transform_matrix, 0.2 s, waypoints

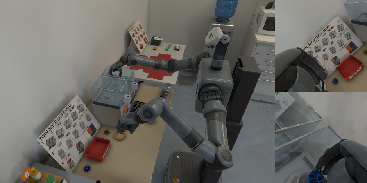R 719 -162 281, 5 1 -100, 98 21 5, 33, tips 17 20 124, 26 69 125, 6 69 125, -14 43 56. L 451 431 377, 9 -1 -100, -98 17 -9, 22, tips 17 -28 123, 25 -66 124, 6 -66 124, -14 -66 120. Base. Camera 246 1094 1115, 19 -79 -59, -97 -24 1
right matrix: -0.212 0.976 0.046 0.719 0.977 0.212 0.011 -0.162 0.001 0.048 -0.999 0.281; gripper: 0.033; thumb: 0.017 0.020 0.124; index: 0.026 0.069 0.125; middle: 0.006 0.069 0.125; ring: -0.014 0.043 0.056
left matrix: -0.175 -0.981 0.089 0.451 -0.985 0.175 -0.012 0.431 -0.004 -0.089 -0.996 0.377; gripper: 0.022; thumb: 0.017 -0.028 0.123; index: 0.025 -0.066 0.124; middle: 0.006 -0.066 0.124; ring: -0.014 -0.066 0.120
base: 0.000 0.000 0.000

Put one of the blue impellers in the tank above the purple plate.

right matrix: -0.212 0.976 0.048 0.719 0.977 0.212 0.011 -0.162 0.001 0.049 -0.999 0.280; gripper: 0.018; thumb: 0.018 0.029 0.123; index: 0.026 0.064 0.124; middle: 0.006 0.064 0.123; ring: -0.013 0.043 0.056
left middle: 0.006 -0.067 0.124; ring: -0.014 -0.065 0.120
